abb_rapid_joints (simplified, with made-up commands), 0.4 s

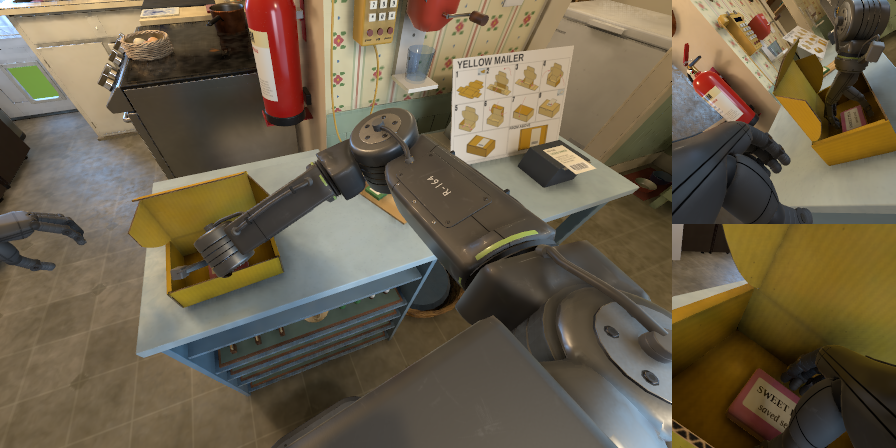R joints 88 14 -114 99 41 -67 113, 533 34 819, 2 14 -99, 100 -9 0, 66, tips 13 0 105, 18 78 105, 4 78 105, -10 79 103, -23 79 90. L joints 60 54 -48 78 111 -71 -53, 587 261 953, 3 -26 -97, -40 88 -25, 45, tips 13 -10 104, 18 -68 105, 4 -68 105, -10 -69 102, -23 -70 91. Torso joints 681. Base. Head -28 50. Camera 142 -35 1347, 55 -30 -78, -47 -88 1
T_ROB_R: MoveAbsJ [87.6,14.0,-113.7,99.4,40.8,-67.1,112.7], v10, fine, tool0;
T_ROB_R: g_MoveTo 65.6;
T_ROB_R: Set_thumb [12.6,-0.1,104.7];
T_ROB_R: Set_index [17.7,78.4,105.3];
T_ROB_R: Set_middle [3.6,77.9,105.1];
T_ROB_R: Set_ring [-10.3,78.9,102.6];
T_ROB_R: Set_little [-23.4,78.6,90.4];
T_ROB_L: MoveAbsJ [59.5,53.7,-47.8,77.9,111.3,-71.4,-52.7], v10, fine, tool0;
T_ROB_L: g_MoveTo 45.2;
T_ROB_L: Set_thumb [12.6,-10.3,104.5];
T_ROB_L: Set_index [17.5,-68.0,105.4];
T_ROB_L: Set_middle [3.6,-68.1,105.4];
T_ROB_L: Set_ring [-10.0,-68.7,101.8];
T_ROB_L: Set_little [-22.7,-70.2,91.3];
Set_torso [681.0];
Set_base [0.0,0.0,0.0];
Set_head [-28.1,50.1];

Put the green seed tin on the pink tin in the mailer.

T_ROB_R: MoveAbsJ [89.7,14.9,-112.5,101.3,42.9,-68.0,111.4], v30, fine, tool0;
T_ROB_R: g_MoveTo 63.1;
T_ROB_R: Set_thumb [12.6,1.9,104.7];
T_ROB_R: Set_index [17.7,76.4,105.3];
T_ROB_R: Set_middle [3.6,76.9,105.1];
T_ROB_R: Set_ring [-10.3,77.9,102.6];
T_ROB_R: Set_little [-23.5,78.2,90.2];
T_ROB_L: g_MoveTo 45.6;
T_ROB_L: Set_thumb [12.7,-9.9,104.5];
T_ROB_L: Set_index [17.5,-68.4,105.8];
T_ROB_L: Set_middle [3.6,-67.6,104.9];
T_ROB_L: Set_ring [-10.0,-69.3,101.8];
T_ROB_L: Set_little [-22.8,-70.2,91.3];
